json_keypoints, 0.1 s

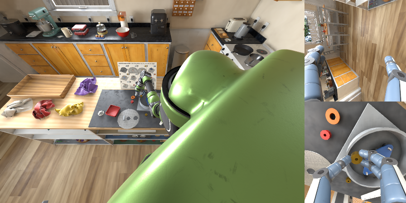R 532 -492 112, -1 0 -100, -34 -94 1, 16, tips 0 -16 145, 12 16 146, -12 17 146. L 408 408 267, 71 41 -57, -49 -28 -82, 126, tips 0 75 145, 12 -74 147, -12 -74 147. Base. Head -54 56. Camera 75 -59 922, 33 -45 -83, -81 -59 0
{"right": {"points": [533.0, -491.4, 231.8, 538.4, -475.0, 111.7, 526.0, -508.9, 111.9], "thumb": [0.0, -16.4, 144.6], "index": [11.5, 16.4, 146.0], "middle": [-11.5, 17.4, 145.8]}, "left": {"points": [322.6, 358.1, 334.9, 371.9, 387.0, 206.6, 444.0, 428.4, 326.7], "thumb": [0.0, 75.2, 145.4], "index": [11.5, -74.1, 146.5], "middle": [-11.5, -74.1, 146.5]}, "base": [0.0, 0.0, 0.000], "head": [-0.938, 0.974]}

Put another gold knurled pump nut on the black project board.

{"right": {"points": [559.7, -428.1, 213.4, 564.7, -418.7, 93.5, 554.5, -437.3, 93.4], "thumb": [0.0, -11.9, 143.3], "index": [11.5, 12.3, 144.8], "middle": [-11.5, 13.3, 144.1]}, "left": {"points": [322.5, 358.1, 334.9, 371.8, 386.9, 206.5, 443.9, 428.3, 326.7]}}
